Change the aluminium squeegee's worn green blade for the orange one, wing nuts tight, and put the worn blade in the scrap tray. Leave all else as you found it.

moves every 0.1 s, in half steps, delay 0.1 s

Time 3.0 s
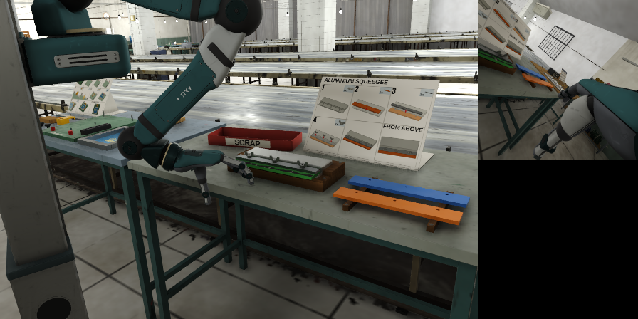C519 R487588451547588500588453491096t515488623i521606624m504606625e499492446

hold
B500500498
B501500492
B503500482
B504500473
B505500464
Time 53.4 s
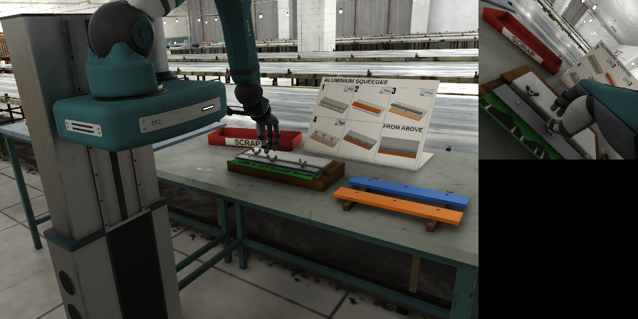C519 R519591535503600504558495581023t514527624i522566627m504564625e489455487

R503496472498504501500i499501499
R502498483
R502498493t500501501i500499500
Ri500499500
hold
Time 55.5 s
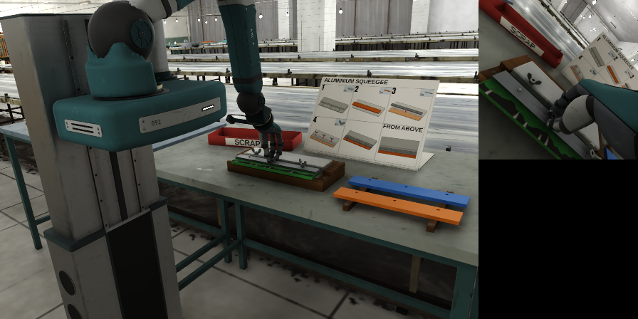C519 R521597532503600503560496580012t515530625i521556626m504558626e492460488

Ri500494500m500494500
Ri499500500m500494500
Rt501505499i499498499m500499499
Rt501510498i499494497
Rt501512497i500496497m501500498
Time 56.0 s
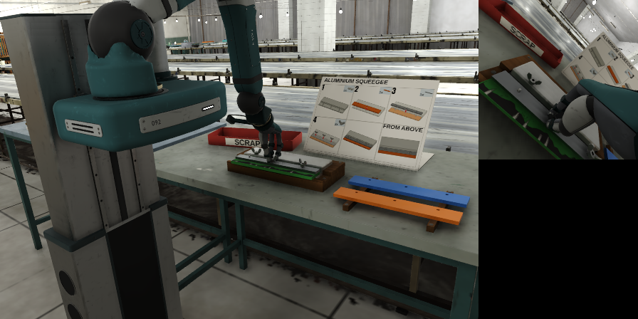C519 R521598532503600503560496580007t515530625i521551626m504554625e492461488

R500496500m501499499
R500488500t502513497i500494497m500496499
R500478500
R500470503t502510497m500494498
R495474522500496500500
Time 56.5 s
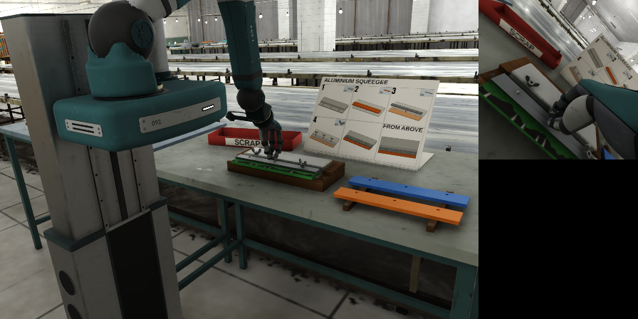C519 R521594532503600503560496580006t515533624i522553626m504554626e491457486

R490484542500494500500
R488496551500492500500
R488506551500492500500
R492518535
R497526515500498500500
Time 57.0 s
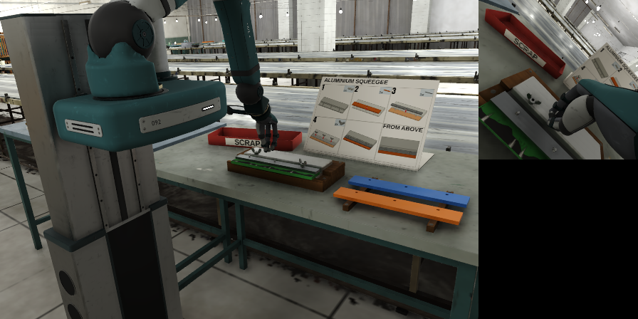C519 R519593544502600503555496584006t515532624i522552626m504554626e488459490

R498524504
R498514501
R497506500
hold
hold
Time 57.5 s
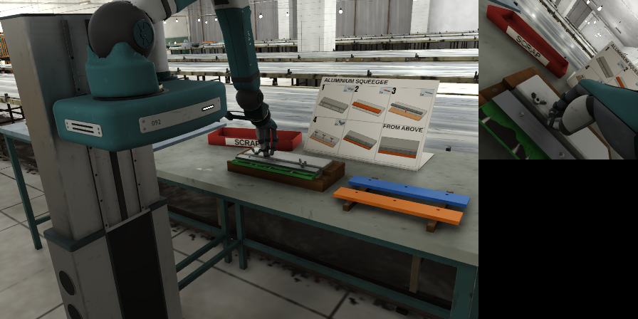C519 R518597544502600503554496584006t515532624i522552626m504554626e489462492

hold
Rt500505499i499496499m500498499
Rt500499500i500499500m500499500
Rt500498500i500502500m500502500
Rt500496500i500504500m500504500
Rt500492500i501515500m500513500
